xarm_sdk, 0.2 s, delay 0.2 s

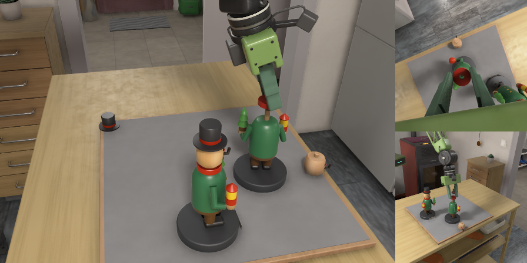R 982 -165 1000, 29 -16 -94, -46 -89 0, 36. Camera 576 -571 1319, 44 70 -56, 85 -53 0
arm.set_servo_cartesian([982.0, -164.6, 999.7, 179.8, -19.4, -27.4])
arm.set_gripper_position(294)

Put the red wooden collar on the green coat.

arm.set_servo_cartesian([982.5, -163.5, 994.0, 180.4, -19.5, -26.3])
arm.set_gripper_position(255)
